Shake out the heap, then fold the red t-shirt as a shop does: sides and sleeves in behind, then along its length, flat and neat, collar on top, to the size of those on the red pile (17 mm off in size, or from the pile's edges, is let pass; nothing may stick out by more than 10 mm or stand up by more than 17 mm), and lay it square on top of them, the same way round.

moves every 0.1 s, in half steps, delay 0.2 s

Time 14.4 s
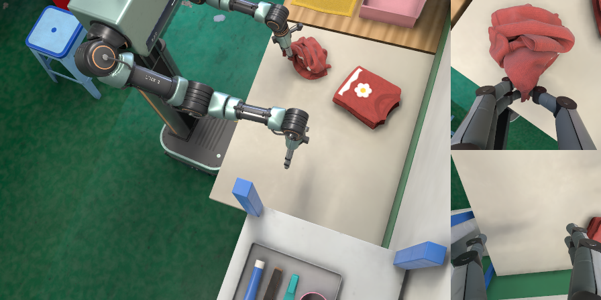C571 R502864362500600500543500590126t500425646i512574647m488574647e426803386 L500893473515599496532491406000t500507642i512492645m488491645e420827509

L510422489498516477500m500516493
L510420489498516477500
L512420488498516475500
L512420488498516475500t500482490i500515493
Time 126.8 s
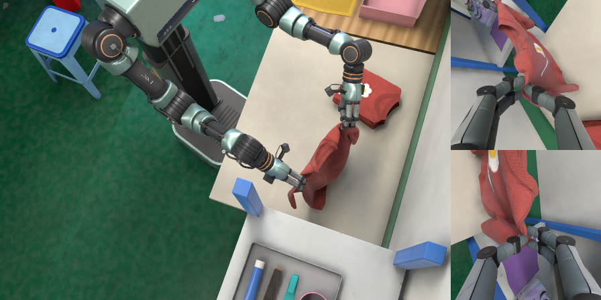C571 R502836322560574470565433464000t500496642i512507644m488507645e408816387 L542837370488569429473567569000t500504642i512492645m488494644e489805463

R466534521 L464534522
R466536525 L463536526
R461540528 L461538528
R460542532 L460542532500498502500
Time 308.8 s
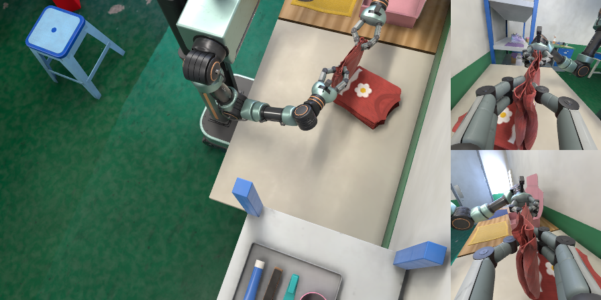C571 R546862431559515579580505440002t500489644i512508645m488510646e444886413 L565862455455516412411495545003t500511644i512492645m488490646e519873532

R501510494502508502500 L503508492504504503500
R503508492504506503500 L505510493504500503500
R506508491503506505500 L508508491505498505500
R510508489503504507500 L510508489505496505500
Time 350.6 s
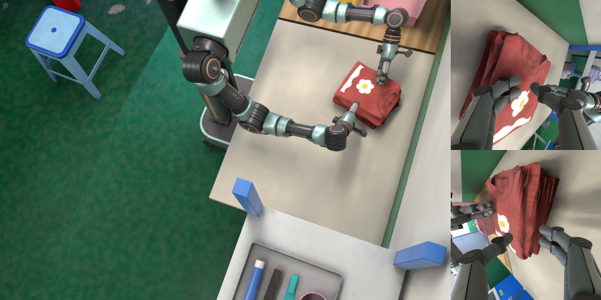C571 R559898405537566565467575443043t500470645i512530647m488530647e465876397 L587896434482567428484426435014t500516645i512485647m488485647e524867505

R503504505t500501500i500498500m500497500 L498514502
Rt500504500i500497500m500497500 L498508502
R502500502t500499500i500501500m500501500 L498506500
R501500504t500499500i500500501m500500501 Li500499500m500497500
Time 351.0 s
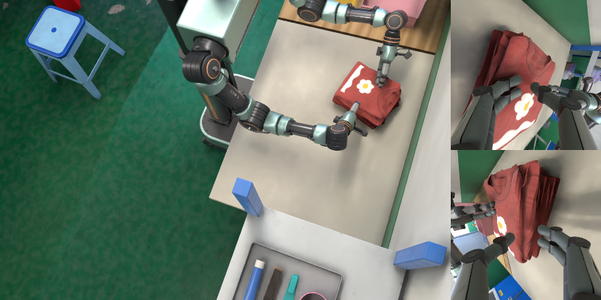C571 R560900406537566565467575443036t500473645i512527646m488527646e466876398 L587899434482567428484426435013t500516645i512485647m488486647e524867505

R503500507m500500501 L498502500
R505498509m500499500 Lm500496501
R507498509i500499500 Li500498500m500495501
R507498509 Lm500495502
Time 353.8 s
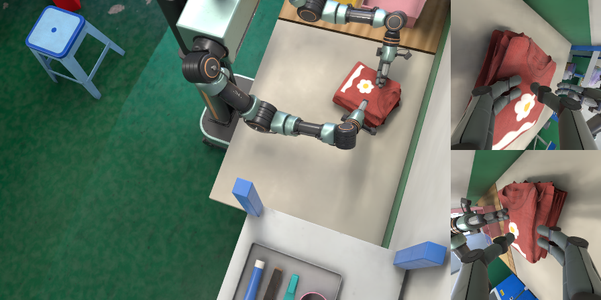C571 R566891402537566565467575443036t500473645i512526647m488526647e473871394 L587899434482567428483426435014t500516645i512485647m488485646e524867505

hold
hold
hold
hold
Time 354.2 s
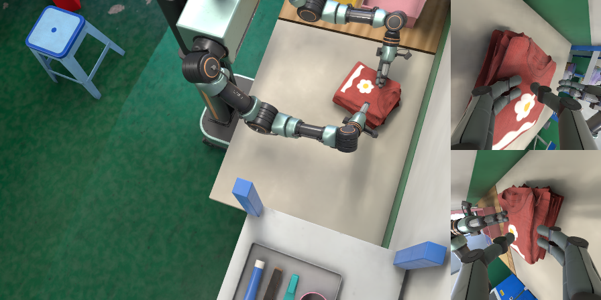C571 R567891401537566565467575443036t500473645i512526647m488526647e473870393 L587899434482567428483426435014t500516645i512485647m488485647e524867505

hold
R500498502
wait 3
R502502498 Li500499501
R505504497
R508506491
R508510485
R511514482
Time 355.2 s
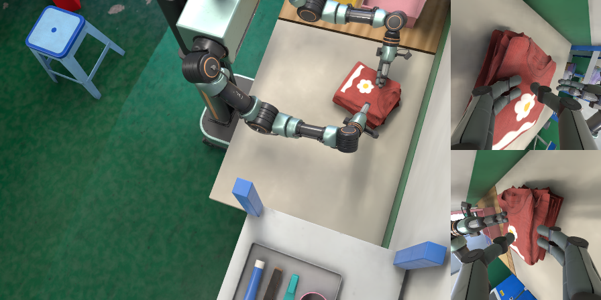C571 R567892400537566565467575443036t500473645i512526647m488526647e474870393 L587899434482567428483426435014t500516645i512485647m488485647e524867505

R513516482
R512516488 Li500499500
R511514492
R509512495
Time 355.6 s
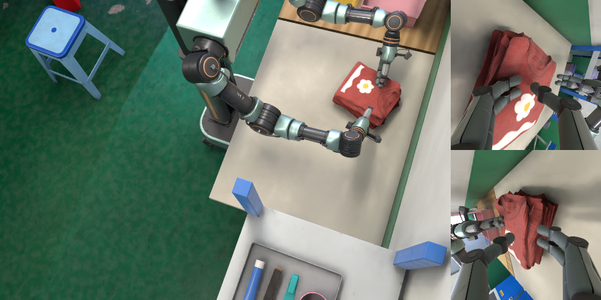C571 R570895397537566565467575443036t500473645i512526647m488526647e476867390 L587899434482567428483426435014t500516645i512485647m488485647e524867505

R506512499
R506510501 Li500499500
R506508501
R504506503
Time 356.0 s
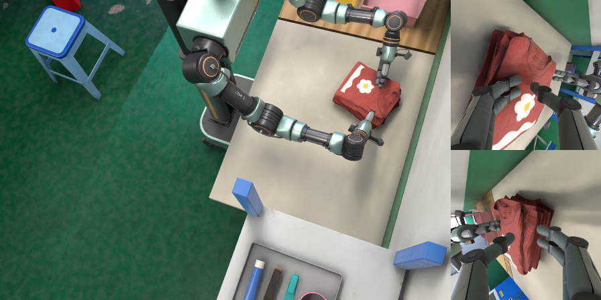C571 R572898395537566565467575443036t500473645i512526647m488526647e478866390 L587899434482567428484426435014t500516645i512485647m488485647e524867505

R501506504 Li500499500
R500504502
R500502502
R501500504 Li500499500
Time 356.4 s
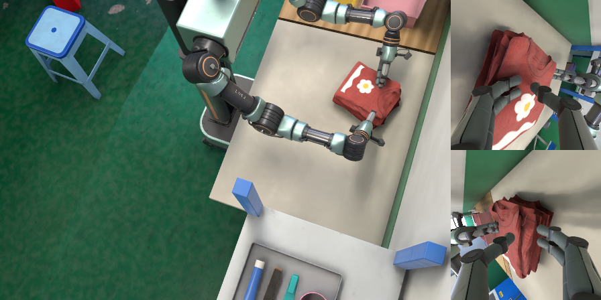C571 R573900396537566565467575443036t500473645i512526647m488526647e479865390 L587899434482567428484426435014t500516645i512485647m488485647e524867505

R503498509 Lm500493502
R505498509
R507498509
R506498511
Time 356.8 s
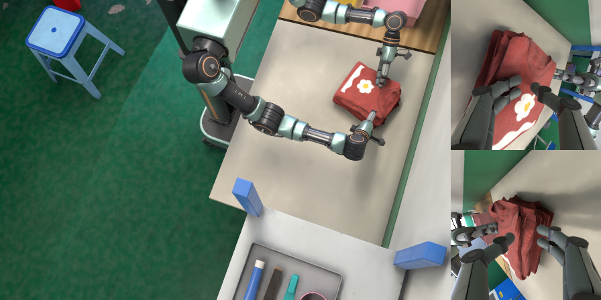C571 R574900396537566565467575443036t500473645i512526647m488526647e479865390 L587899434482567428484426435014t500516645i512485646m488485647e524867505

R506498511
R507498509
R507498509
R505498509
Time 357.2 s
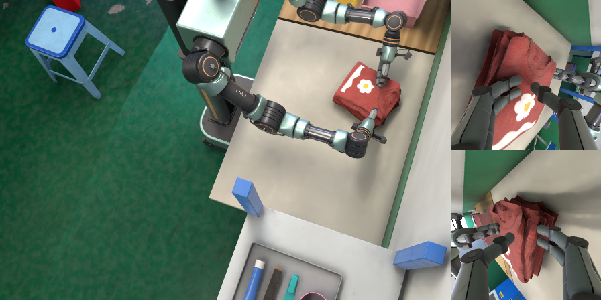C571 R575900398537566565467575443036t500473645i512526647m488526647e480865392 L587899434482567428484426435014t500516645i512485646m488485647e524867505

R504498511 Lm500494502
R504498511
R505498509
R503496505 Li500499501
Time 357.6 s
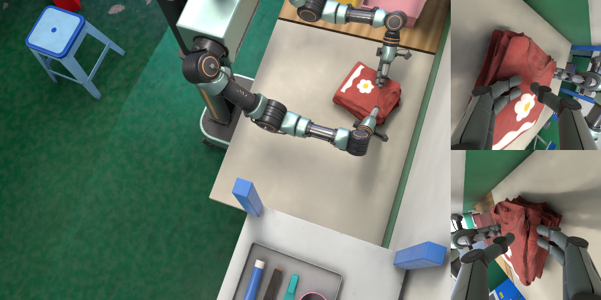C571 R577900400537566565467575443036t500473645i512526647m488526647e481864393 L587899434482567428483426435014t500516645i512485646m488485647e524867505

R500492502
R498486500
R496480499 Lm500493502
R496474499
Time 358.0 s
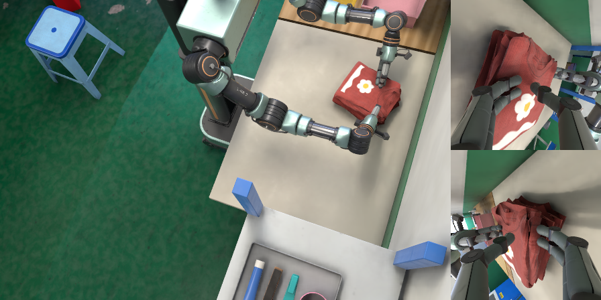C571 R578900401537566565467575443036t500473645i512526647m488526647e482863393 L587899434482567428484426435014t500516645i512485647m488485647e524867505

R496472499
R498470498
R498472498t500502501i500499500m500498500
R500482502t500503500i500496499m500497500
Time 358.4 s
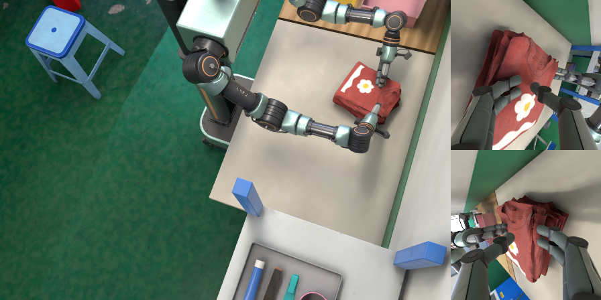C571 R577895401537566565467575443036t500473645i512526647m488526647e482864393 L587899434482567428483426435014t500516645i512485647m488485647e524867505

R501492506502502498500t500502500i500497500 Li500499500
R504496513505504497500t500504499i500496499m500497499 Lm500493501
R505498517505504497500t500510497i500492498m500493498
R507498521507506497500t500501500i500499500m500499500
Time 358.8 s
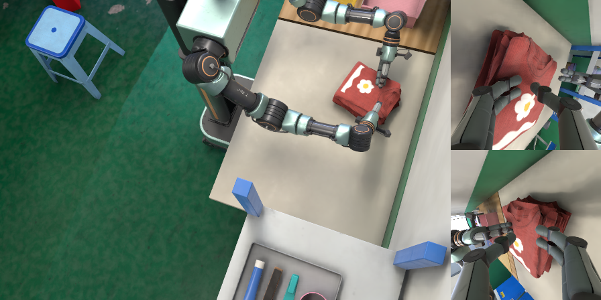C571 R577891401538566565467575443031t500475645i512523646m488524647e482863393 L587899434482567428483426435014t500516645i512485647m488485647e524867505

R508496524507508495500t500506498i500494499m500494499
R508496524507506495500t500499502i500500501m500500501
R508496524509506495500t500503500i500498500m500498500 Li500498500
R508498524509506495500t500510497i500492498m500493498
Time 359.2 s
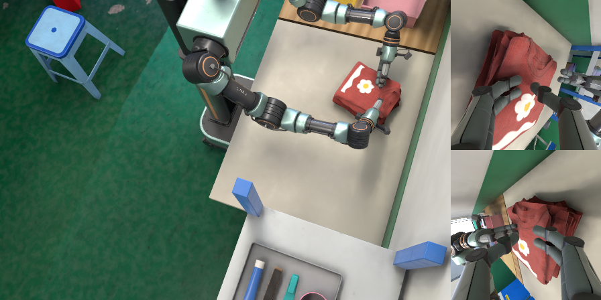C571 R579891405542562566466579448022t500480644i512519646m488520646e481865396 L587899434482567428484426435014t500516645i512485647m488485646e524867505

R507498519507506495500t500503501i500497501m500497501
R504496513i500499501m500498501
R501498508502502498500t500500501i500499500m500499500
Rt500498501i500501501m500499501
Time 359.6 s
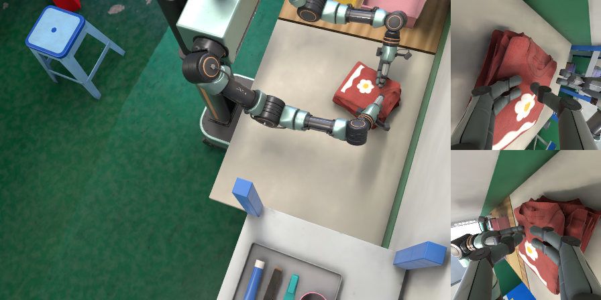C571 R581890410547557568467582454010t500487643i512513645m488515645e480867398 L587899434482567428483426435014t500516645i512485646m488485646e524867505

Ri500501500
Rm500500501
Lm500493502
R500498502
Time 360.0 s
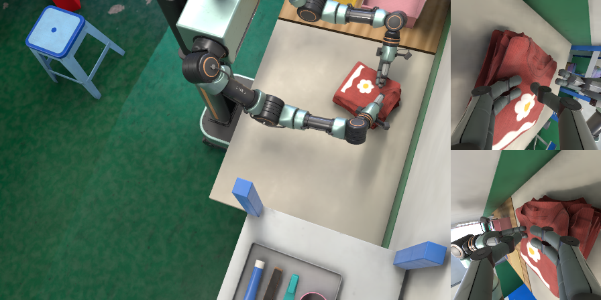C571 R582890411548555568467583455014t500484646i512515646m488515647e479868399 L587899434482567428483426435014t500516645i512485646m488485647e524867505

R501502504498500500500
R503508507496500501500 Li500499501
R503514507495500503500
R501514504
R500516500
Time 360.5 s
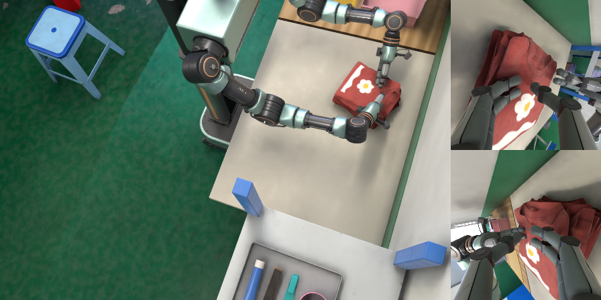C571 R582892411548557567467582454014t500484646i512515646m488515647e480867400 L587899434482567428483426435014t500516645i512485647m488485647e524867505

R496518497
R495516495
R495512495 Li500499500
R495512495
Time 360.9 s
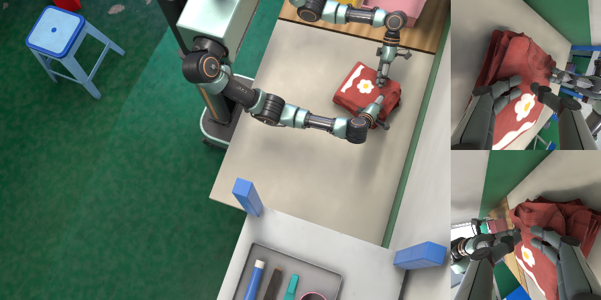C571 R582895411547558566466582453014t500484646i512515646m488515647e480867400 L587899434482567428483426435014t500516645i512485647m488485647e524867505

R494512497
R496512497
R496508497
R496506499i500501501
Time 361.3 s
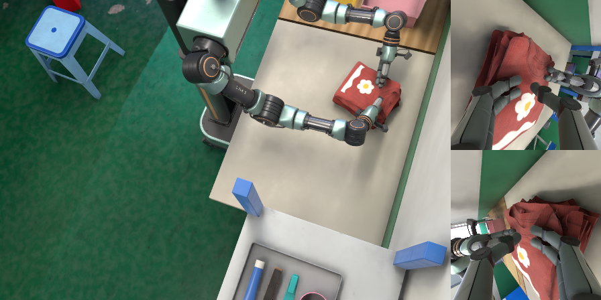C571 R582898410547558566466582453014t500484646i512515646m488515647e479868400 L587899434482567428483426435014t500516645i512485647m488485647e524867505

R498504500m500501500
R498496500
R498486500i500503501m500502500
R496478501i500503501m500503500
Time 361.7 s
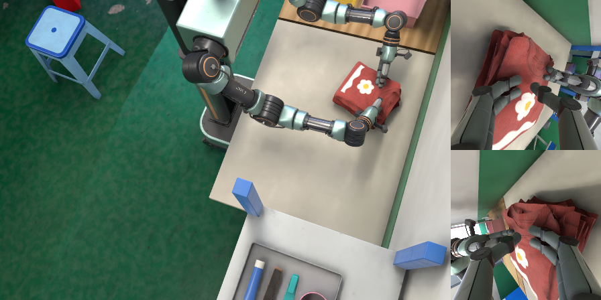C571 R581899410548558566466582453012t500484646i512513646m488513646e479868399 L587899434482567428483426435014t500516645i512485647m488485647e524867505

R493470505i500503501m500502500
R486470514500496500500i500501500
R480474521502494500500m500499500
R473482528502492498500m500499500
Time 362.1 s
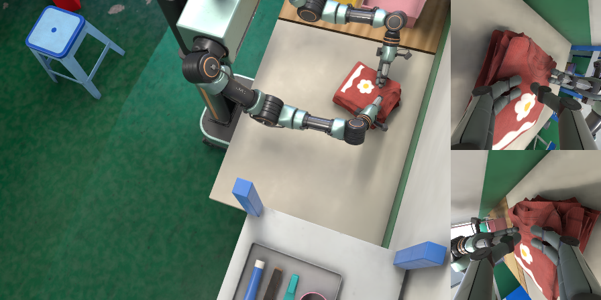C571 R580894411547558566466581453015t500484646i512516647m488516646e479868400 L587899434482567428483426435014t500516645i512485647m488485647e524867505

R471488532502490498500
R469498529502490498500
R473502526502492498500
R481508519502494498500
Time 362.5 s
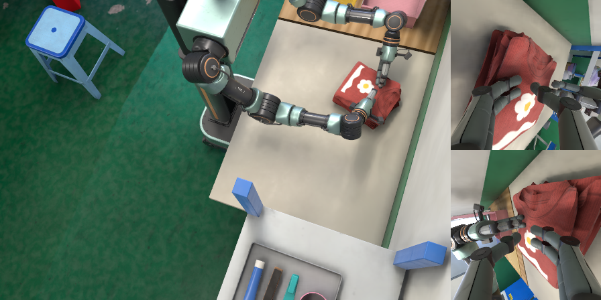C571 R575891417544557570470582452014t500484646i512515647m488515646e476871403 L587899434482567428483426435014t500516645i512485647m488485647e524867505

R490510511
R495514503
R496516499
R497516495
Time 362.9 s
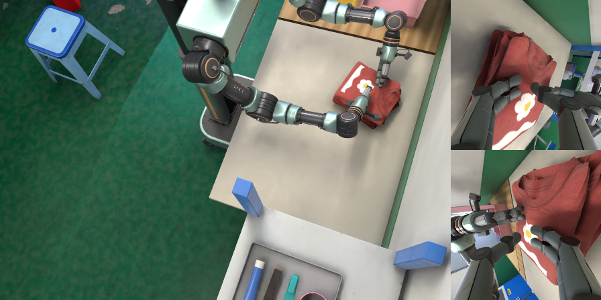C571 R572893420542556572472583452014t500484646i512515647m488515646e474873405 L587899434482567428483426435014t500516645i512485647m488485647e524867505

R495514495
R495512495
R495512495
R496510497
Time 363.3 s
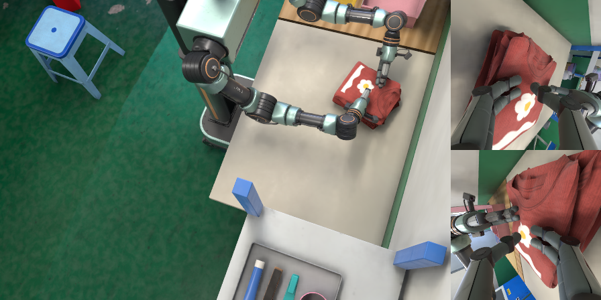C571 R571897419542556572472583452014t500484646i512515647m488515646e473874405 L587899434482567428483426435014t500516645i512485647m488485647e524867505

R496510497
hold
Rm500502501
R498496500
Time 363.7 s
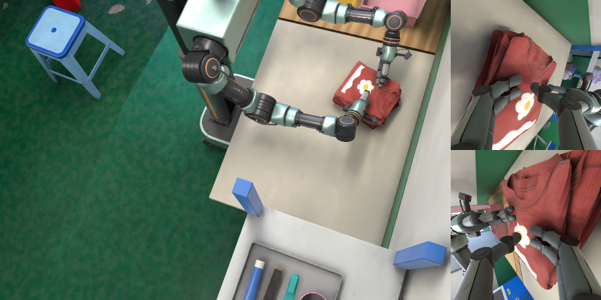C571 R571899419542555572472583452013t500484646i512514646m488513646e472874404 L587899434482567428483426435014t500516645i512485647m488485647e524867505

R498486500m500503501
R498476502500498500500m500503501
R495470505502498500500
R488470512504496499500m500501500
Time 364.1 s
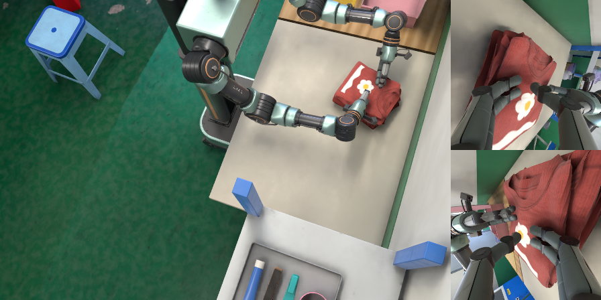C571 R570897419542556572472583452014t500484646i512515646m488514647e472874404 L587899434482567428483426435014t500516645i512485647m488485647e524867505

R481474519505494497500m500499500
R476482524505492497500
R471490528505490497500
R473496528507490497500
